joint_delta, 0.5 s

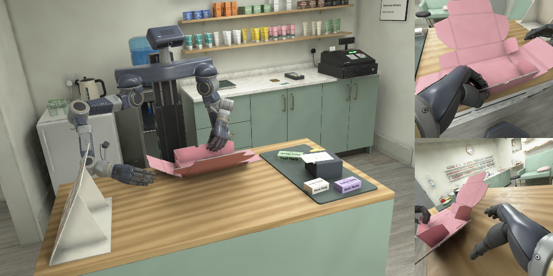R joints 56 88 -128 60 15 65 121, 526 -230 909, -25 83 -50, 89 40 21, 96, tips 15 -12 123, 21 106 124, 4 106 126, -13 107 122, -27 102 104. L joints 49 12 -45 129 39 -98 29, 384 100 913, -10 -57 -81, -99 4 10, 0, tips 18 -41 122, 22 -52 124, 4 -54 123, -12 -54 121, -27 -53 109. Torso joints 527. Base. Camera 1887 -314 1555, -90 25 -35, 29 95 -8

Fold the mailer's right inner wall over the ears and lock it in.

R360458513409523473593500t500500501i500500500m500500500r500500500l499503498 L502483496496485504490500t502469482i497517492m500507497r500503499l500501500 T501 B500500500
